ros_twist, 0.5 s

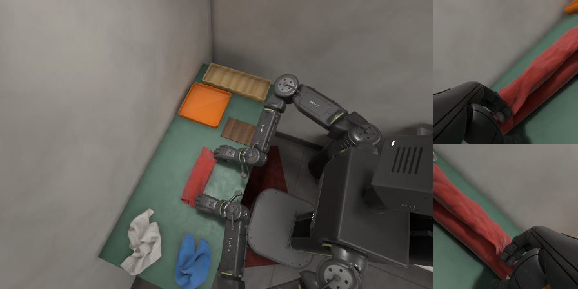R 491 -98 836, 29 0 -96, 96 0 29, 27, tips 13 20 104, 17 59 105, 3 59 105, -10 59 102, -23 61 92. L 488 105 836, 29 0 -96, -96 0 -29, 27, tips 13 -19 104, 18 -59 105, 4 -59 105, -10 -59 102, -23 -61 92. Base. Camera 383 213 1783, 15 -36 -92, -93 -36 -1

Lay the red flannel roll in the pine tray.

right_twist: {linear: {x: -0.014, y: -0.009, z: 0.019}, angular: {x: 0.00, y: 0.05, z: 0.00}}
right_gripper: {position: 0.027}
right_thumb: {thumb_x: 0.000, thumb_y: 0.000, thumb_z: 0.000}
right_index: {index_x: 0.000, index_y: 0.000, index_z: 0.000}
right_middle: {middle_x: 0.000, middle_y: 0.000, middle_z: 0.000}
right_ring: {ring_x: 0.000, ring_y: 0.000, ring_z: 0.000}
right_little: {little_x: 0.000, little_y: 0.000, little_z: 0.000}
left_twist: {linear: {x: -0.011, y: 0.017, z: 0.018}, angular: {x: 0.02, y: 0.06, z: -0.07}}
left_gripper: {position: 0.027}
left_thumb: {thumb_x: 0.000, thumb_y: 0.000, thumb_z: 0.000}
left_index: {index_x: 0.000, index_y: 0.000, index_z: 0.000}
left_middle: {middle_x: 0.000, middle_y: 0.000, middle_z: 0.000}
left_ring: {ring_x: 0.000, ring_y: 0.000, ring_z: 0.000}
left_little: {little_x: 0.000, little_y: 0.000, little_z: 0.000}
cmd_vel: {linear: {x: 0.000, y: 0.000}, angular: {z: 0.000}}
